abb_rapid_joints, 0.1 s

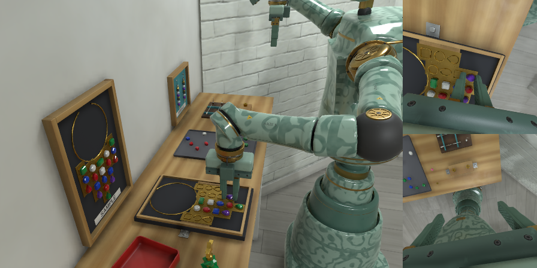R joints 125 32 -79 117 -101 126 -133, 333 -100 301, 0 0 -100, 0 -100 0, 110. L joints 62 83 -63 105 115 -101 -38, 400 472 31, -1 1 -100, -100 1 1, 18. Torso joints 324. Base. Camera 301 1080 558, 23 -84 -49, -97 -25 -4
T_ROB_R: MoveAbsJ [125.4,31.5,-78.9,116.7,-100.8,125.6,-133.5], vmax, fine, tool0;
T_ROB_R: g_MoveTo 110.0;
T_ROB_L: MoveAbsJ [62.4,83.3,-63.4,105.3,115.0,-100.8,-37.7], vmax, fine, tool0;
T_ROB_L: g_MoveTo 17.6;
Set_torso [323.7];
Set_base [0.0,0.0,0.0];

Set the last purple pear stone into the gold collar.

T_ROB_R: MoveAbsJ [125.4,31.4,-79.0,116.6,-100.9,125.7,-133.5], vmax, fine, tool0;
T_ROB_L: MoveAbsJ [62.3,83.2,-63.5,105.2,114.9,-100.7,-37.8], vmax, fine, tool0;
T_ROB_L: g_MoveTo 32.6;
Set_base [0.0,0.1,0.0];
